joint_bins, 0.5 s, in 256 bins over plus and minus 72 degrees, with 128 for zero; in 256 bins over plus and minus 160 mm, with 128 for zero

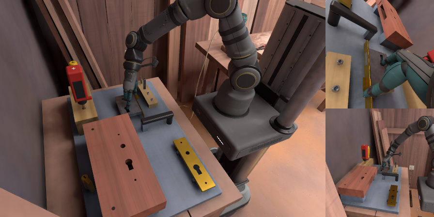R joints 33 25 -4 107 48 58 -118, 433 -144 888, 0 1 -100, 62 78 0, 48, tips 12 -4 105, 13 77 107, 5 37 59. Torso joints 512. Base. Camera 590 432 1420, -33 -64 -69, -92 40 7

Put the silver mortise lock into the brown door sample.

128 126 128 128 127 130 130 102 128 128 128 128 128 128 128 128 126 128 128 128 128
